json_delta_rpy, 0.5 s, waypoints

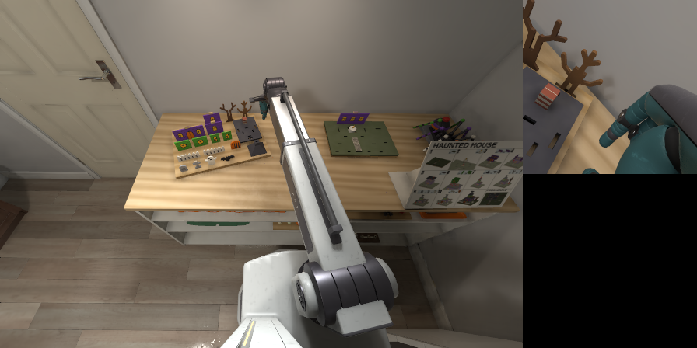R 797 157 143, -6 -1 -100, 98 20 -6, 7, tips 22 27 122, 21 68 123, 6 29 74, -8 26 70, -17 29 63. Base. Head 0 57. Camera 24 171 799, 54 0 -84, 0 -100 0

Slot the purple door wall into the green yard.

{"arm": {"position": {"x": -24.9, "y": 202.6, "z": 1.3}, "rotation": {"roll": 0.7, "pitch": -2.2, "yaw": 3.0}, "thumb": {"thumb_x": -0.1, "thumb_y": 0.3, "thumb_z": -0.1}, "index": {"index_x": 0.4, "index_y": -0.4, "index_z": -0.8}, "middle": {"middle_x": 0.0, "middle_y": 0.0, "middle_z": -0.1}, "ring": {"ring_x": -0.3, "ring_y": -0.5, "ring_z": -1.8}, "little": {"little_x": 0.8, "little_y": 0.8, "little_z": 1.3}}, "base": {"forward": 0.0, "left": -0.2, "turn_left": 0.0}}
